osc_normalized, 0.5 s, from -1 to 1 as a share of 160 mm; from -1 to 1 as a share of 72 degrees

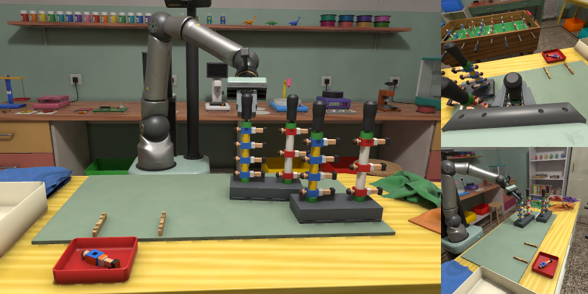R 485 306 247, 83 -9 -56, -11 -99 0, 26. Base. Camera 1364 187 393, -96 6 -27, 6 100 1

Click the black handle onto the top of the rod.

[0.001, 0.000, 0.119, 0.000, 0.000, 0.000, 1.00, 0.000, 0.000, 0.000]
